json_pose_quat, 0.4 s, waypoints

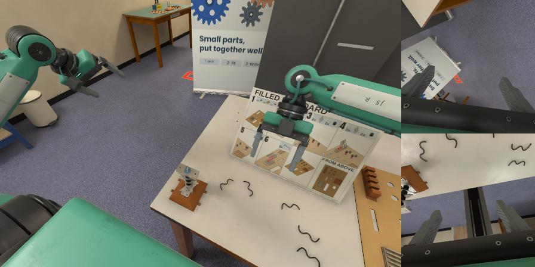R 476 -20 1006, -53 3 -85, -5 -100 0, 92. L 490 550 1095, 65 -6 -76, -54 67 -51, 110. Base. Camera 129 36 1387, 65 30 -70, 42 -91 0
{"right": {"position": [0.476, -0.020, 1.006], "rotation": [0.006, -0.962, 0.027, 0.273], "gripper": 0.092}, "left": {"position": [0.490, 0.550, 1.095], "rotation": [0.305, -0.369, 0.862, -0.166], "gripper": 0.110}, "base": [0.000, 0.000, 0.000]}

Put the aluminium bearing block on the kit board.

{"right": {"position": [0.451, 0.133, 1.006], "rotation": [0.012, -0.935, 0.030, 0.352]}}
